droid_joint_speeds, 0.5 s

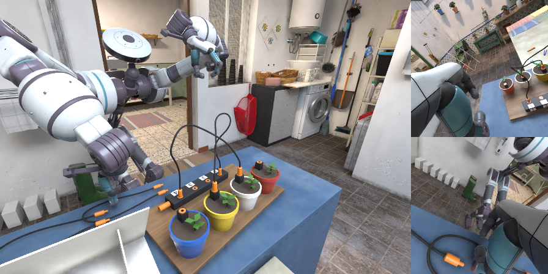R joints -8 134 12 91 -32 86 31, 618 -474 11, 0 -1 -100, -89 46 0, 10, tips 24 37 133, 26 80 135, 9 55 93. L joints 154 26 -83 106 72 -93 79, 718 -58 359, 18 0 -98, -98 0 -18, 16, tips 24 -32 133, 26 -84 136, 9 -54 93. Torso joints 284. Base. Camera 1166 -744 455, -51 76 -39, 83 56 0

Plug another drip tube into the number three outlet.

[-0.04, 0.00, 0.01, -0.01, 0.00, -0.03, -0.01, 0.92, 0.000, 0.000, 0.000, 0.000, 0.000, 0.000, 0.000, 0.000, 0.000, 0.00, 0.00, 0.00, 0.00, 0.00, 0.00, 0.00, 0.86, 0.000, 0.000, 0.000, 0.000, 0.000, 0.000, 0.000, 0.000, 0.000, 0.000, 0.000, 0.000, 0.000]
